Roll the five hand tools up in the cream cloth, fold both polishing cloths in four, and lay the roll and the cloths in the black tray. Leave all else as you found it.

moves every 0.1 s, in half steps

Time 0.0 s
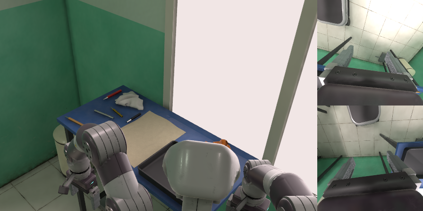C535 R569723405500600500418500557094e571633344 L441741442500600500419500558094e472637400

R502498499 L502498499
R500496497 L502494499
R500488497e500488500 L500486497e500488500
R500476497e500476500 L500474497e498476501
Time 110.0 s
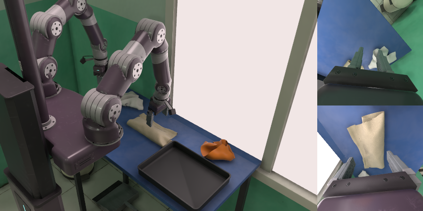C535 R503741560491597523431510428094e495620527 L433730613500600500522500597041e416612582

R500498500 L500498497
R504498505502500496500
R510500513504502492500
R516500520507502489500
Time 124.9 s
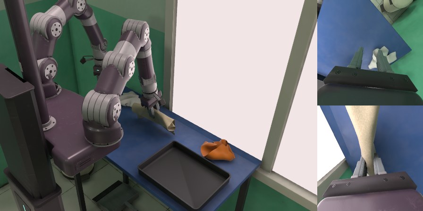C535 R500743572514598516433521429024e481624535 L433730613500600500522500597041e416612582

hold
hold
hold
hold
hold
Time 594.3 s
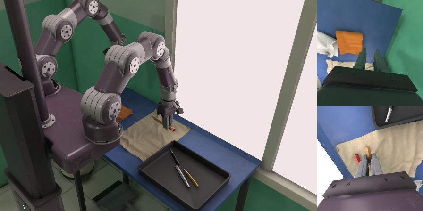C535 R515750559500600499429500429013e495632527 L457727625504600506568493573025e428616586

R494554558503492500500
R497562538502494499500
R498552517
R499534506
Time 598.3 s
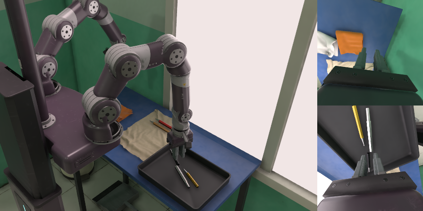C535 R525747505499600501411500454022e512622496 L457727624504600506568493573025e428616586

R520510418499514498500
R513532439499508498500
R509552463499504498500
R501550482
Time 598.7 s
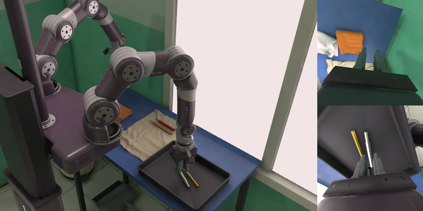C535 R529755491500600500408500461022e518628487 L457727624504600506568493573025e428616586

R498534494
R499516498500500500500
hold
R496498498
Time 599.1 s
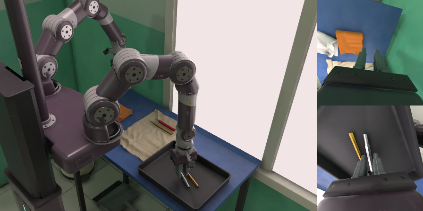C535 R529759491499600500408500461022e519633487 L457727624504600506568493573025e428616586

hold
hold
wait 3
R498498501
hold
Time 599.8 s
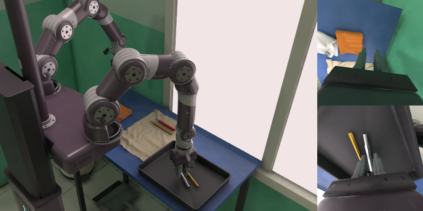C535 R529759491500600500408500461022e519633487 L457727624504600506568493573025e428616586

hold
hold
R499502498
R499504498
R497508500
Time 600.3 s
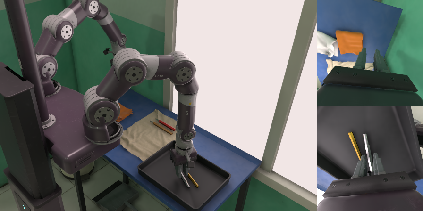C535 R529759491500600500408500461022e519633487 L457727624504600506568493573025e428616586

R497510500
R499512498
R499512498
R500508500
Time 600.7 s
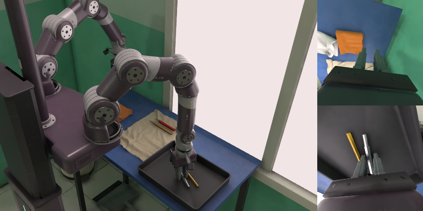C535 R529762491499600500408499461022e520636488 L457727624504600506568493573025e428616586

hold
R497500500
hold
hold
R499498498500500500489
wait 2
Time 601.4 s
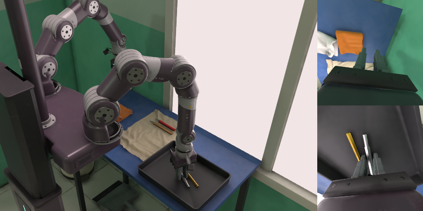C535 R529763491499600500408500461022e520637488 L457727624504600506568493573025e428616586

hold
hold
hold
R499500498502500499493
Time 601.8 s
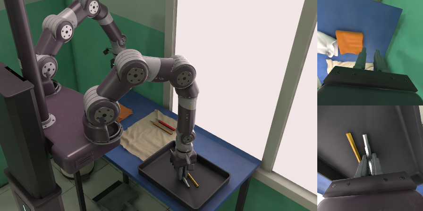C535 R529763491499600500408500461014e520637488 L457727624504600506568493573025e428616586

R500500500502500499493
R500500500500500500493
hold
hold
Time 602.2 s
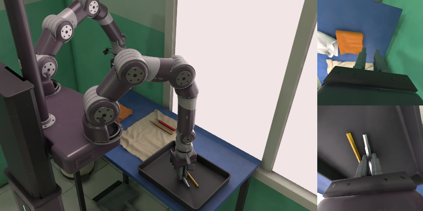C535 R529763491499600500408500461014e519637488 L457727624504600506568493573025e428616586

hold
hold
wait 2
R500488500
R500472500
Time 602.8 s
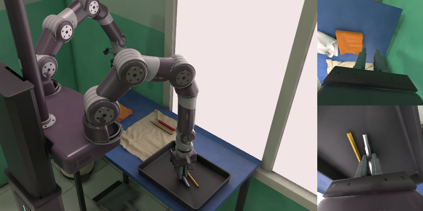C535 R529761491500600500408500461014e519636487 L458727624504600506568493573025e428616586

R498446501e497450502 Le502502499
R493430508e492436506 Le499502498
R489438531500496500500e481444525 Le499502498
R483458556500492500500
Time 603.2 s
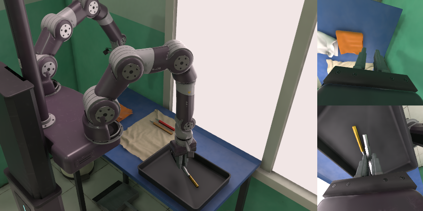C535 R528749496500600500409500459014e517624490 L457727624504600506568493573025e428616586

R479476574500488500500
R478490583500488500500
R477496584501488502500
R476498583501488502500
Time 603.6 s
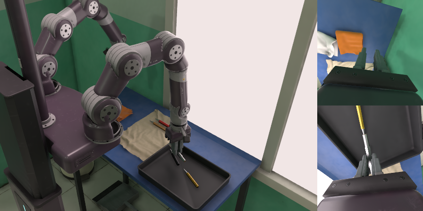C535 R523747513500600500413500451014e510622502 L458727625504600506568493573025e428616586

R476496583502488499500
R476496583502488499500
R476498583501488502500
R477498584501488502500
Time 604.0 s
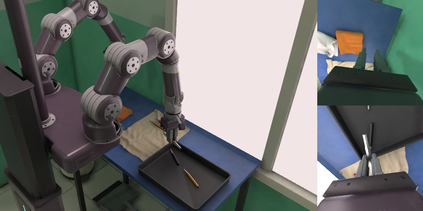C535 R518747531500600499417499444014e503623514 L457727624504600506568493573025e428616586

R477498584503488500500
R477496584502488499500
R477496584502488499500
R476498583501488502500
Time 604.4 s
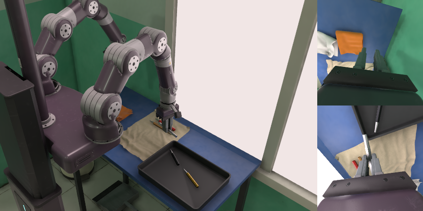C535 R514746550501600499423500436014e496626523 L457727625504600506568493573025e428616586

R478500583503488500500
R481506583503488500500
R486516582502488499500
R490526579502488499500
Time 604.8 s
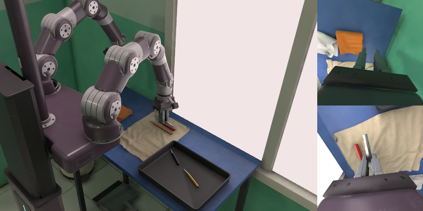C535 R510749568501600499429500430014e491633531 L457727625504600506568493573025e428616586

R495540562503492500500
R496552544503494500500
R499546521
R499532506
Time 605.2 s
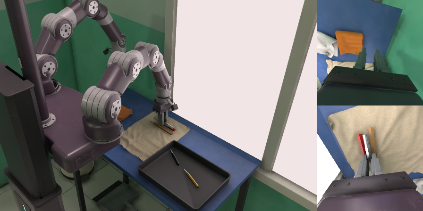C535 R510759576500600500432500427014e490646536 L457727625504600506568493573025e428616586

R499516498
hold
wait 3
R500496497
hold
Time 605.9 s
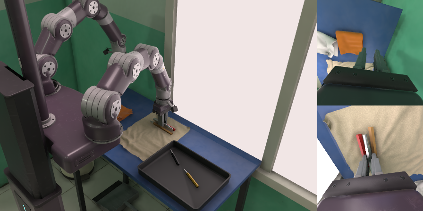C535 R509760576500600500432501427014e490648537 L457727625504600506568493573025e428616586

R500498497
hold
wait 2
R500498497
R500500497500500500510
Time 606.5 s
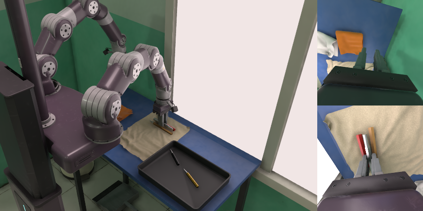C535 R510760576500600500432501427014e491648537 L457727625504600506568493573025e428616586

R500500497500500500505
R499498498
hold
hold
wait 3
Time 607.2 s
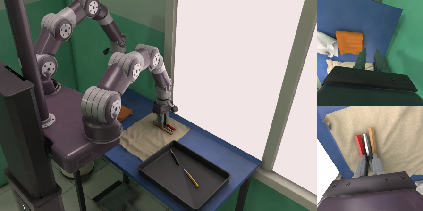C535 R510760576500600500432500427019e491649537 L457727625504600506568493573025e428616586

R500486497
R499472496
R501452492
R504438482500500500503
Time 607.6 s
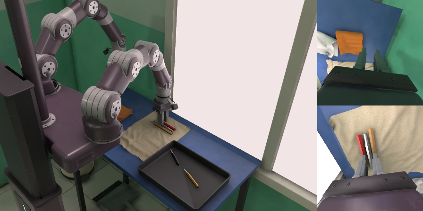C535 R510756576500600500432501427019e490643536 L457727625504600506568493573025e428616586

R512446457500504500500
R518468432498508501500
R521484420498510501500
R523492416498510501504
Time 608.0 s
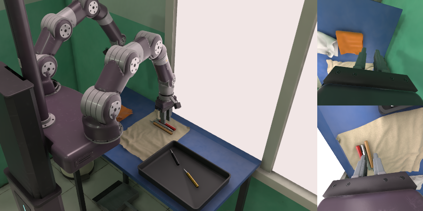C535 R513747563500600501428501430022e493632529 L457727625504600506568493573025e428616586

R522494414498510501500
R522494414498510501500
R523496416500510500500
R526498419499508498500
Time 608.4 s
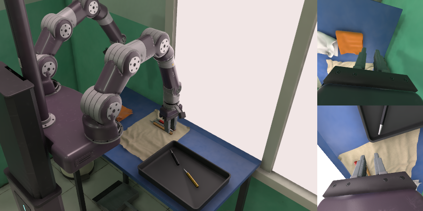C535 R518746545500600501423500436026e500626521 L457727625504600506568493573025e428616586

R527500418497508500500
R527500418498508501500
R527500418500510500500
R528500419499510498500
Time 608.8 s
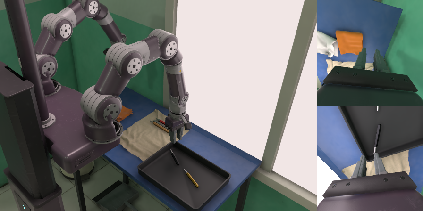C535 R524746528500600501419500441026e506624511 L457727625504600506568493573025e428616586

R528502419497508500500
R528502419498508501500
R530502418500508500500
R529500417499508498500
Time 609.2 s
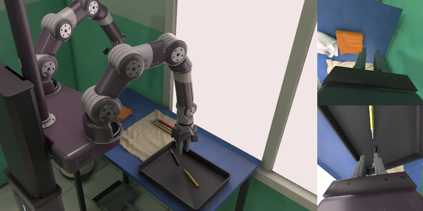C535 R531747511499600501416500446026e513623500 L457727624504600506568493573025e428616586

R527500418499510498500
R527502421499510498500
R526516426499508498500
R522534434497506500500
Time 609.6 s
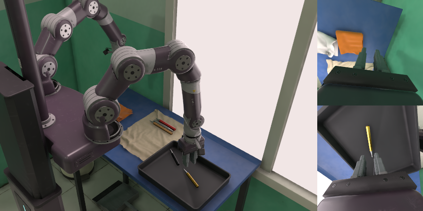C535 R537748494500600501412500452026e519624487 L457727624504600506568493573025e428616586

R514554459
R505566483
R499556496
R499534498
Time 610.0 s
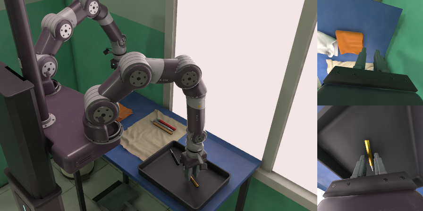C535 R539761488499600500412499453026e524636485 L458727624504600506568493573025e428616586

R499514498
hold
R497500500
hold
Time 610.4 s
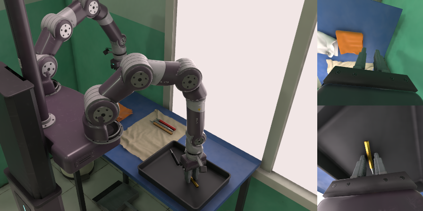C535 R539763488500600500412500453026e525638485 L457727624504600506568493573025e428616586

hold
hold
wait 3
R498498501500500500487
hold
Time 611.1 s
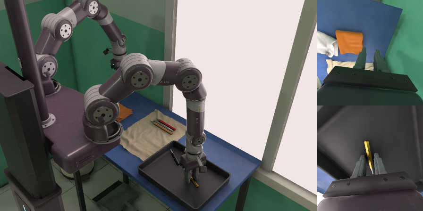C535 R539763488500600500412500453026e525638485 L457727624504600506568493573025e428616586

hold
hold
R499496498502500499487
hold
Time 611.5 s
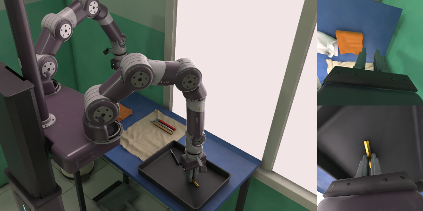C535 R539763489500600500412500453012e525638485 L457727624504600506568493573025e428616586

hold
hold
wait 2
R497486500
R497470500
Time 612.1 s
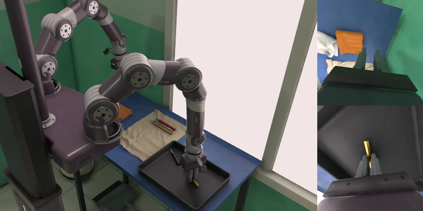C535 R539762489500600500412500453011e524637485 L458727624504600506568493573025e428616586

R498446501
R493432508
R486438531500498503500
R478456556500494503500
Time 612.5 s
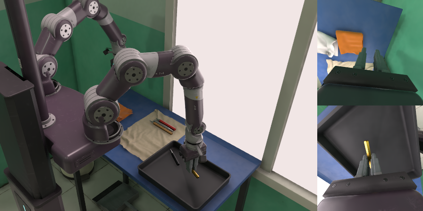C535 R538750492500600500412500453011e520625486 L457727624504600506568493573025e428616586

R470476572500492500500
R466492580500492500500
R464498581501492502500
R466498580501492502500
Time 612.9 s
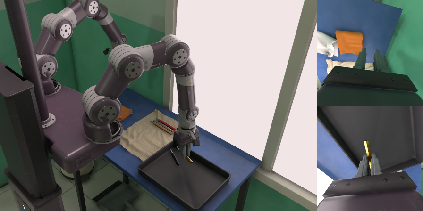C535 R531747508500600499415500447011e513623499 L458727625504600506568493573025e428616586

R466496580503492500500
R466496580503492500500
R466496580501492502500
R466498583500492500500
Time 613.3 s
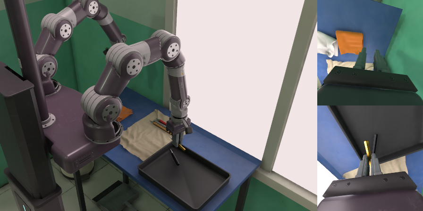C535 R524746525500600500418500442011e507624510 L457727624504600506568493573025e428616586

R466498583500492500500
R467496581503492500500
R466498580503492500500
R466498580501492502500
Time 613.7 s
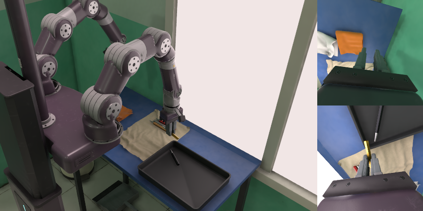C535 R517746543500600500422500438011e499626520 L457727625504600506568493573025e428616586

R466498580501492502500
R467498581501492502500
R470502582500492500500
R474506581502492499500
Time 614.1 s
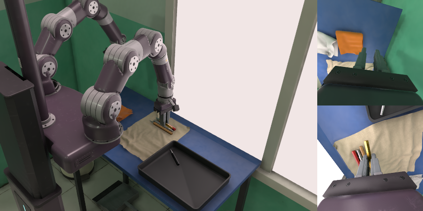C535 R511746559500600499425499434011e492630529 L457727625504600506568493573025e428616586

R482516580503490500500
R489526577503490500500
R495542562503492500500
R496552544503494500500
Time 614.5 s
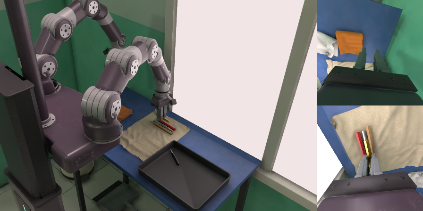C535 R508752577500600499430499428011e489642536 L457727625504600506568493573025e428616586

R497546522
R498532507
R499516498
hold
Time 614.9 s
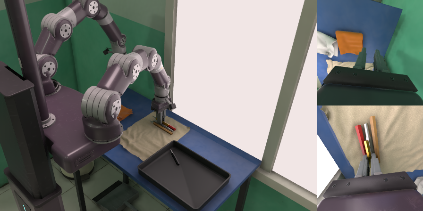C535 R507760581499600500431499427011e489651538 L457727625504600506568493573025e428616586

R500500497
hold
hold
R499500498
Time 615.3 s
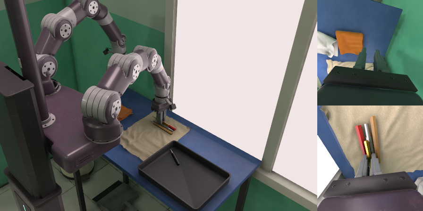C535 R507760581500600500431500427011e489651538 L457727625504600506568493573025e428616586

R500500500
R502500499
R500500497500500500510
R500498497500500500506
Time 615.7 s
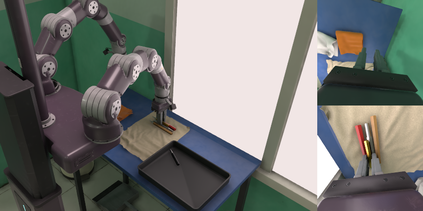C535 R508760581500600500431500427021e489651538 L457727625504600506568493573025e428616586

hold
hold
hold
hold
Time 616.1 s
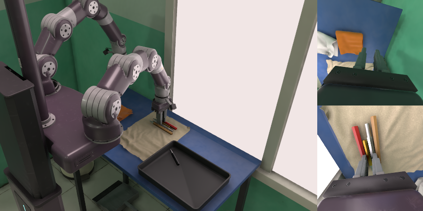C535 R508760581500600500431500427018e489651538 L457727625504600506568493573025e428616586

R498488497
R499472496
R501448489
R503434475500502500503
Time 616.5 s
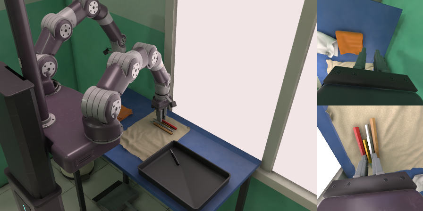C535 R508755580500600500431500427017e489646537 L457727625504600506568493573025e428616586

R509448450500508500500
R516472424500514500504
R521488413498516501500
R522494412497516500503
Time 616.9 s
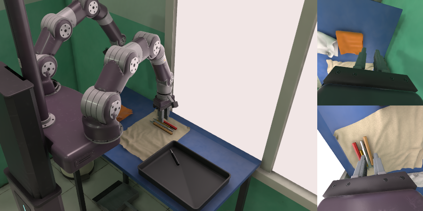C535 R510747568500600501426501432023e492633531 L457727625504600506568493573025e428616586

R522494412499516498500
R521494410500516500500
R521496410498516501500
R521500410497516500500
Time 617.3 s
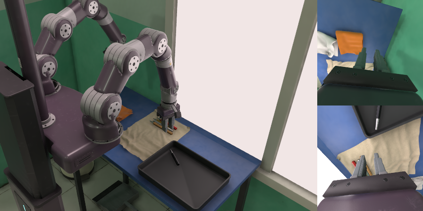C535 R516747547500600501418500443026e498627522 L457727625504600506568493573025e428616586

R522502412499518498500
R522502412499518498500
R522502412498518501500
R522504412498520501500
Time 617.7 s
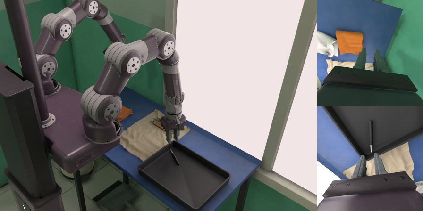C535 R520747528500600500411500454026e504624512 L457727625504600506568493573025e428616586

R522514414499520498500
R519526424499518498500
R513548449
R506566475
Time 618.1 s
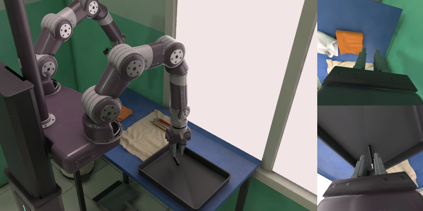C535 R525754513500600500406500465026e512629504 L457727624504600506568493573025e428616586

R501558492
R500536497
R499516498
hold
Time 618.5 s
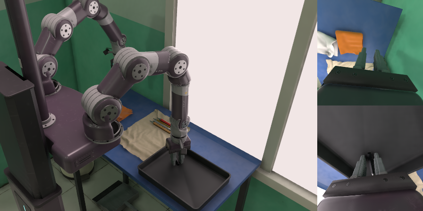C535 R525763512500600500406500465026e515637505 L458727625504600506568493573025e428616586

hold
hold
R499498498500502500487
hold
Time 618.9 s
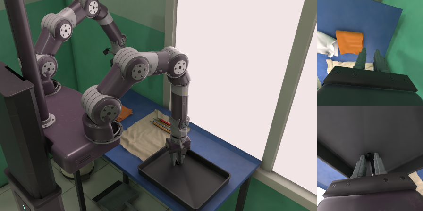C535 R525763512500600500406500466024e515637505 L457727624504600506568493573025e428616586

R499498498500500500500
hold
R499500498500500500493
R499500498500500500493
